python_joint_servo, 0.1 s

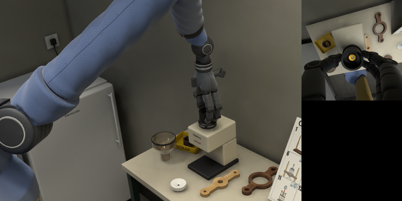R joints -11 130 -16 112 -47 26 -90, 557 -688 243, 1 1 -100, -86 -50 -1, 49, tips 0 -36 176, 15 36 178, -15 35 178. Torso joints 667. Camera -823 -811 1008, 87 21 -45, 17 -98 -12
arm.servo_j([-0.200, 2.277, -0.276, 1.948, -0.822, 0.457, -1.565])
arm.gripper.move(0.049)
arm.move_thumb(0.000, -0.036, 0.176)
arm.move_index(0.015, 0.036, 0.178)
arm.move_middle(-0.015, 0.035, 0.178)
torso.move(0.667)

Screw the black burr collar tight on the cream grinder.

arm.servo_j([-0.190, 2.232, -0.232, 1.940, -0.905, 0.441, -1.149])
arm.gripper.move(0.035)
arm.move_thumb(0.000, -0.020, 0.172)
arm.move_index(0.015, 0.024, 0.175)
arm.move_middle(-0.015, 0.024, 0.175)
